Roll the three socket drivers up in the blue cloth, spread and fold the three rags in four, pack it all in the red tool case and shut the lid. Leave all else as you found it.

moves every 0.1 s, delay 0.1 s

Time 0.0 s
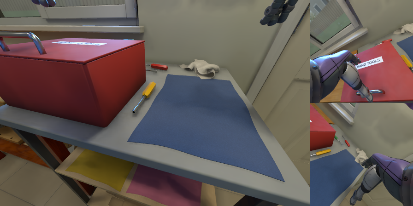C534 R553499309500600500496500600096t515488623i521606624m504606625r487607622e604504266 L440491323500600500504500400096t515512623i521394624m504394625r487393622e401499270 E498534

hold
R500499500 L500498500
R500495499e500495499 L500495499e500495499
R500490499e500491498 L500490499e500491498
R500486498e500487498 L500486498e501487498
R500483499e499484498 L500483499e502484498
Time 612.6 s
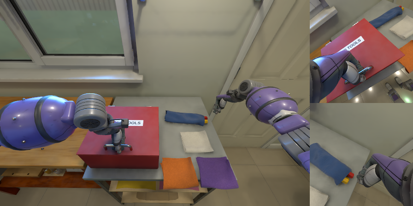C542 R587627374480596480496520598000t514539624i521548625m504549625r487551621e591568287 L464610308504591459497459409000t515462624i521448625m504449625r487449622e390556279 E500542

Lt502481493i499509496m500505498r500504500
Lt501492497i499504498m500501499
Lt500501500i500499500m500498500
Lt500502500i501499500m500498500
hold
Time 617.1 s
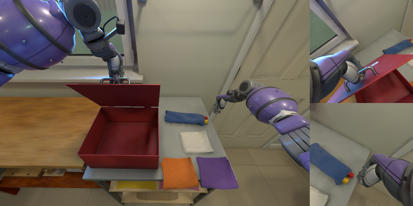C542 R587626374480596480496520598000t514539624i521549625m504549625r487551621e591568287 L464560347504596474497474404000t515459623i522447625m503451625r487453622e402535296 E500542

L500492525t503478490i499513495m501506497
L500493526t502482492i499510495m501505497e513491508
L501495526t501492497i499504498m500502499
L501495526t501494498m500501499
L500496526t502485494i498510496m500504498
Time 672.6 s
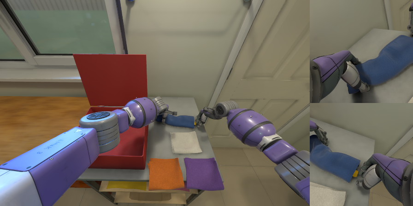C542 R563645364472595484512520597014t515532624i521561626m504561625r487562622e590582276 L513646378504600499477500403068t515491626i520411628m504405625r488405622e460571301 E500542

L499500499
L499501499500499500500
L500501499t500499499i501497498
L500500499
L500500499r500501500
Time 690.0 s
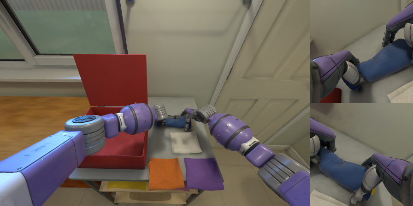C542 R543646370481598502501498600096t515488623i521606624m504605626r488605622e582588276 L510647369508600500499500400006t515461623i521439625m504441624r488444622e449574300 E500542

Ri500498501m500499500
Rt500501500r500500499
Rt500501500i500499500m500499500r500499500
Rt500504500i500494500m500496499r500495500
Rm500496500
Ri500499500m500499500
Rt500507501i500497501m500498501r500495500
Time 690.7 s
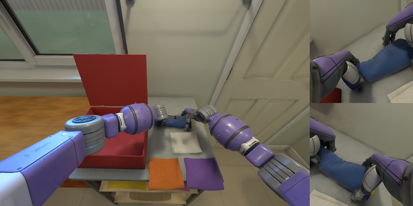C542 R543646370481598502501498600088t515495624i521597625m504600625r488598621e582588276 L510647369508600500499500400006t515461623i521439625m504441624r488444622e449574300 E500542

Rt500503500i500496500m500498500r500497500
Rt500504500m500495500r500497500
Rt500501500
Rm499500500r500498500
Rt500506500i500497500m500499500r500495500
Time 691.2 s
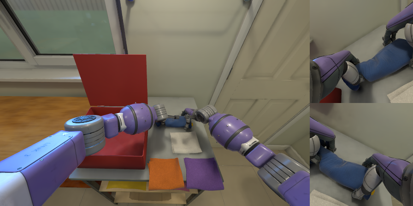C542 R543646370481598502501498600079t515500624i521594625m504596625r488594621e582588276 L510647369508600500499500400006t515461623i521439625m504441624r488444622e449574300 E500542

Rt500510501i500494501m500498500
Rt500512500i500493501m500497500
Rt500511500i500493500m500496500r500497500
Ri500495500m500496500r500496500
Rt500508500i500495500m500495500r500495500
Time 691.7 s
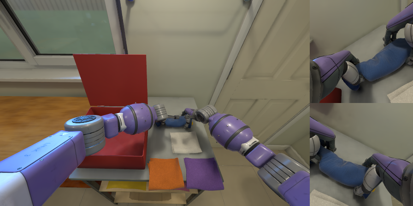C542 R543646370481598502501498600062t515512625i521585626m504593625r488590621e582588276 L510647369508600500499500400006t516461623i521439625m504442624r488444622e449574300 E500542

Rt501509499i500494500m500494500r500493500
Rm500494500
Rt501509498i500495499m500495499r500492500
Rt501509499i500493499m500494500r500492500
Rt500509499m500494500r500492500
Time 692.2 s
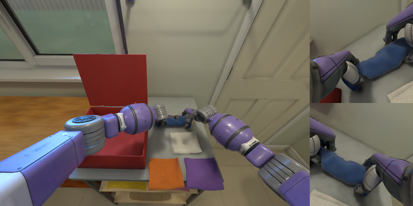C542 R543646370481598502501498600048t515519624i521578625m504584625r488583621e582588276 L510647369508600500500500400005t516461623i521439625m504442624r488444622e449574300 E500542

Rt500509499i500494500m500495500
Rt501509499i500495500m500496500r500494500
Rt501509499i500494500m500496500r500495500
Rt501510498i500494499r500495500
Rt501511498i500494499m500497499r500495500
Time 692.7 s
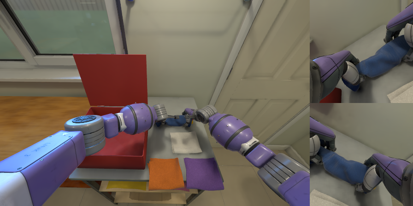C542 R543646370481598502501498600038t515522624i521573625m504577625r488575622e582588276 L510647369508600500500500400005t516461623i521439625m504442624r488444622e449574300 E500542

Ri500494499m500497499
Rt501510498r500497500
Rm500498500r500497500
Rt501511498i499495499
hold
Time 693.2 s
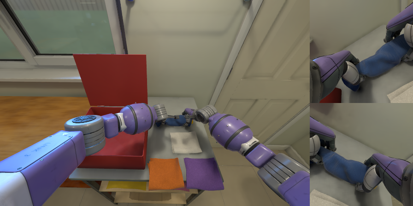C542 R543646370481598502501498600034t514523624i521571625m504573624r488572622e582588276 L510647369508600500500500400005t516460622i521439625m504442624r488444622e449574300 E500542

Rr500497500
Rm500499500
Ri500495500
hold
Rt502512498
R500499500r500497499
R500498500i500494499m500499500 L500499500
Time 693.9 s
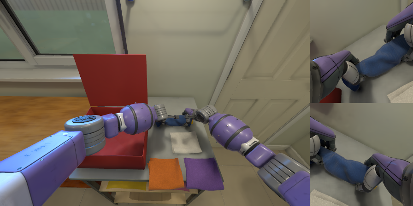C542 R543646370481598502501498600034t514523624i521570625m504572624r488571622e582588276 L510647369508600500500500400005t516460622i521439625m504442624r488444622e449574300 E500542

L500498500
R500497500 L499497500
R500496500 L499496499
R501494500 L500494499
R501492500t502513497r500497500 L500493499
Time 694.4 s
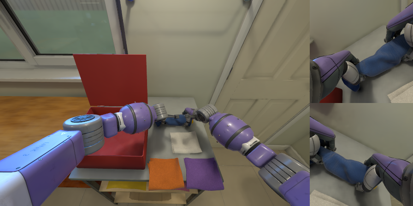C542 R543645370481598502501498600033t514523624i521569625m504572624r488570621e583588276 L510645369508600500499500400004t516460622i521439625m504442624r488444622e448574300 E500542

R500490500 L500491500
R500490499 L499490500
R500489499 L499489499
R501486499 L499487498
R500483498m500499500e508493501 L499484497
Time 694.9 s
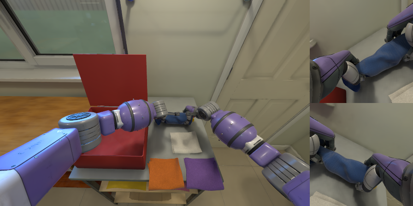C542 R543640369481598502501498600032t515523624i521569625m504571624r488569622e584587276 L509640369508600500500500400004t516459622i521440625m504442624r488444622e446572301 E500542

R500481497 L499481497e491490505
R499483496t501511498 L499482497e492490504
R499485497i500495499 L499484497e493492503
R500488498 L499489497
Rt501509498i500495499m500499500r500499500
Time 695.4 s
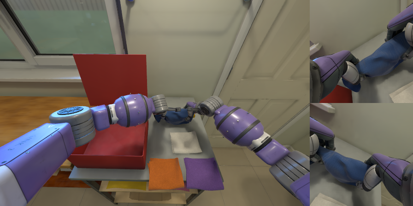C542 R543631368481598502501498600023t515530623i521566624m504571624r488567622e588584276 L509632368508600500500500400004t516459622i521440625m504442624r488444622e442568303 E500542

R500498500m500498500r500498500
hold
Rt501507499r500497500
hold
R500499500i500496499m500499500 L500499500
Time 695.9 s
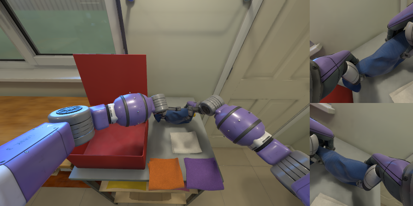C542 R543631368481598502501498600021t515531623i521565624m504569624r488567622e588584276 L509631367508600500500500400004t516459622i521440625m504442624r488444622e441568303 E500542

R500494498t501508498i500495500r500497499 L500494498
R500488496m500499500 L500488496
R499482493m500499500r500496499 L500482493
R499480492t501509498i499495499m500498500 L499480492
R499477491 L499477491
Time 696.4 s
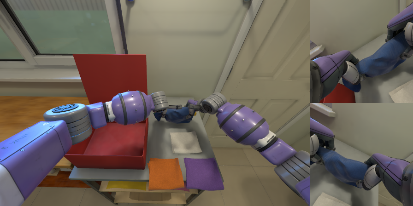C542 R543625366481598502501498600020t515531624i521565625m504567624r487566622e590583275 L509626365508600500500500400004t516459622i521440625m504442624r488444622e439566304 E500542

R499476491i499494498r500497500 L499477490
R498475490r500496500 L498476490e490488503
R498476490t501508498i500494499 L498476490e490487503
R496475489t501507498i500495499 L496475489
R495474488 L494474488
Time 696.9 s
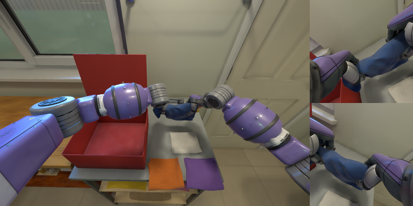C542 R542613361481598502501498600019t515531624i521565625m504566624r487564622e594579274 L508613360509600500500500400003t516459622i521440625m504442624r488444622e434561305 E500542

R492472487t501506499 L492472487
R489473487t501505499i500496499 L490474487
R487478488 L487478488
R485483490t501505499m500501501 L485482489
R482489491t500504499i500497499 L483489491
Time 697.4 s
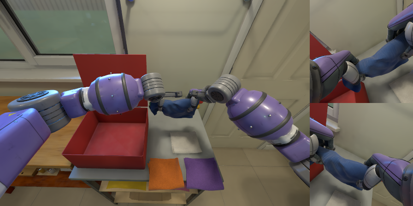C542 R537600354481598502501498600020t515530624i521565625m504566624r487563622e596577276 L503601354508600500500500400003t516459622i521440625m504442624r488444622e427556305 E500542

R479492493 L481493493e480493495
R476495494t500503500i500498500 L476495494
R472495494 L472495494
R469495494e482502514 L469496494
R467496495r500497499e479502516 L467497494
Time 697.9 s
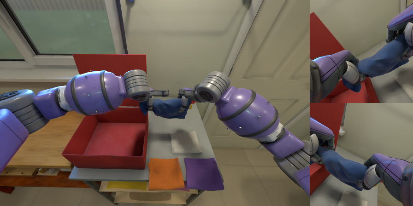C542 R524597350481598502501498600021t515530625i521564626m504567625r487563622e590578280 L491597350508600500499500400003t516459622i521440625m504442624r488444622e416553301 E500542

R466497496m500499500e477503515 L466497496
R465498496t500503499 L465498496
R466498497 L466498498
R468499498500500499500 L468500498
R469499500 L469500499
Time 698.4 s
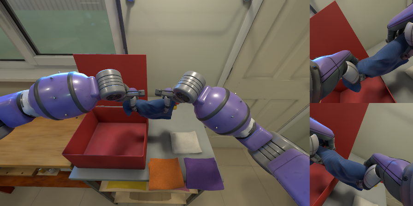C542 R507596349481598502501498600021t515529625i521564626m504566625r487562622e578580288 L473596348509600500500500400003t516459622i521440625m504442624r488444622e401552292 E500542

R468500501t500503500 L469500500
R467501501 L467500501e479493481
R467501501 L467501501e480492480
R466501501 L466501502
R467500502i500498500r501497500 L467502502
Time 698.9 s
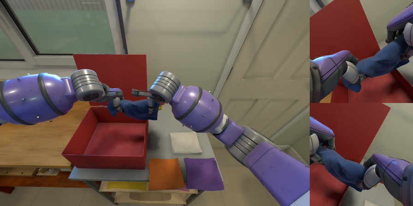C542 R490596349482598502501498600021t514529625i521564626m504566625r487562622e563580294 L456596348508600500499500400003t516459622i521440625m504442624r488444622e390549282 E500542

R468503502 L468503502
R470503502 L470502502
R472503502r500497499 L472502502
R475503502e480494505 L475504502
R480503503e484494504 L480504503
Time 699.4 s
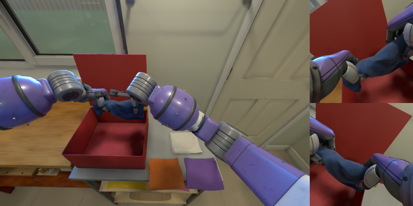C542 R474598350482598502501498600021t514528625i521563626m504566625r487561623e549580297 L440598350508600500499500400003t516459622i521440625m504442624r488444622e383547272 E500542

R484504503500500499500 L484505503
R488507503 L488508503
R490511503 L489511503
R492517504 L491516503
R492520504 L492521504
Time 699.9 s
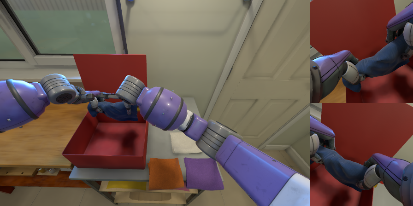C542 R467602352483599502501498600021t514528625i521563626m504566625r487561622e542578298 L433602352508600500499500400003t516459622i521440625m504442624r488444622e381547269 E500542

R493524504 L494524504
R494526504 L494526504
R496525504 L496525504
R497524504501500499500 L498524503e503506504
R498523503 L499523503
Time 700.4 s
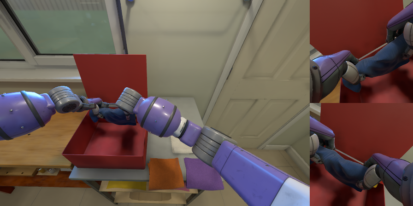C542 R464614354483599502501498600021t514528625i521563626m504566625r487561622e539582295 L430615354508600500499500400003t516459622i521440625m504442624r488444622e382551269 E500542

R499521502500500500500 L499520503
R500520502 L499520502
R500521501 L500521501
R500519502e499502497 L500521501
R500517502e499501498 L500518502
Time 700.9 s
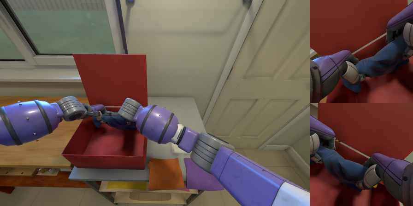C542 R463626355483599502501498600021t514528625i521563626m504566625r487561622e537585292 L430626354508600500499500400003t516459622i521440625m504442624r488444622e384555271 E500542

R500515501 L500515501
R500512500 L500511500
R500506500
L500501500
L500500500
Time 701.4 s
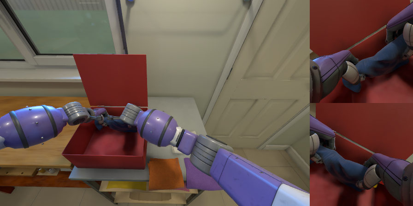C542 R463632356483599502501498600021t514528625i521563626m504566625r487561622e537586291 L430632355508600500500500400003t516459622i521440625m504442624r488444622e385558272 E500542

hold
hold
R500504500 L500504500
R500509500500500499500 L500509500
R500513500e498500500 L500513500
R500513500e500499502 L500513499
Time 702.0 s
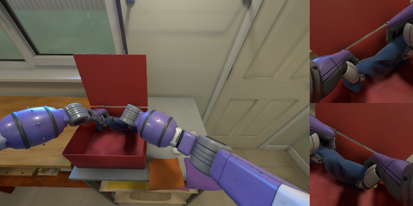C542 R463634356484599502501498600021t514528625i521563626m504566625r487561622e536587291 L430634355508600500499500400003t516459622i521440625m504442624r488444622e386559272 E500542

R500513499e501499502 L500513498
R500512497e501500500 L500512497
R500509495e501501499 L500510496
R500509494 L500510494
R500508494 L500508494
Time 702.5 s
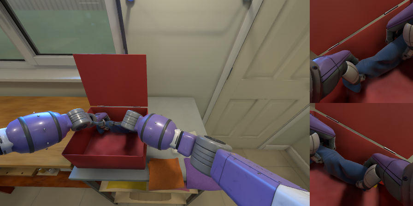C542 R463640355484599502501498600021t514528625i521563626m504566625r487561622e537586291 L430641354508600500500500400003t516459622i521440625m504442624r488444622e387562272 E500542

R500507495 L500506495
R500505496 L500505496
R500504496 L500505496
R500503497 L500503496
R500503497 L500502497
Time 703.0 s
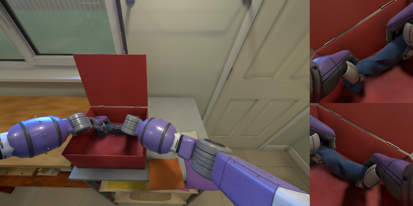C542 R463644352484599502500498600021t514528625i521563626m504566625r487561622e537588289 L429644352508600500500500400003t516459622i521440625m504442624r488444622e387564271 E500542

hold
hold
Rm500499500
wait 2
Rt501503499i500500499r500500499
Rt501500499i500502499m500501500r500504499
